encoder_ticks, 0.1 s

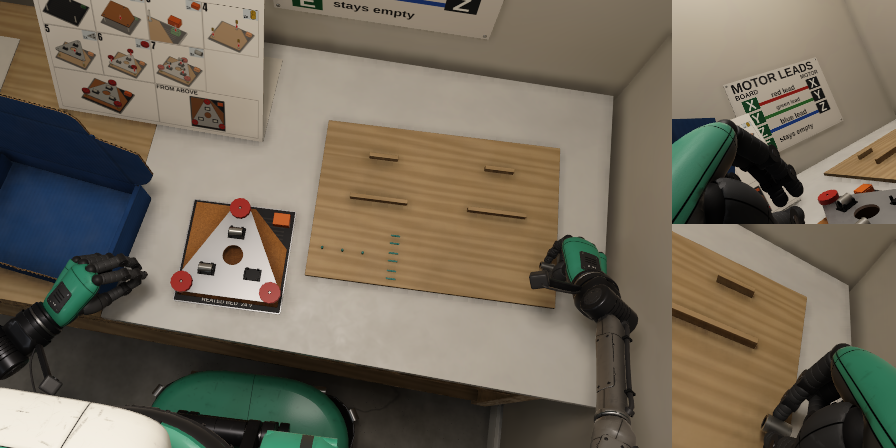R joints 70 85 -102 73 126 -23 -23, 439 -580 51, 3 17 -99, 98 -18 0, 1, tips 15 36 124, 16 60 125, 6 44 66, -10 41 58, -21 40 53. L joints -43 56 -6 132 22 13 23, 316 120 134, 47 -61 -64, -62 29 -73, 6, tips 15 -36 124, 24 -57 126, 6 -57 125, -10 -40 66, -21 -39 60. Torso joints 365. Base. Camera 124 -239 1146, 30 4 -95, 12 -99 0
2844,3019,884,2883,3483,1791,1791,1,15,36,124,16,60,125,6,44,66,-10,41,58,-21,40,53,1559,2685,1976,3554,2302,2197,2311,6,15,-36,124,24,-57,126,6,-57,125,-10,-40,66,-21,-39,60,365,0,0,2048

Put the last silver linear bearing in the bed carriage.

2886,3080,892,3036,3209,1781,2048,0,16,47,120,17,49,122,6,44,64,-10,41,58,-21,41,51,1560,2685,1975,3554,2303,2197,2311,6,15,-36,124,24,-57,126,6,-57,125,-9,-40,66,-21,-39,60,365,0,0,2048
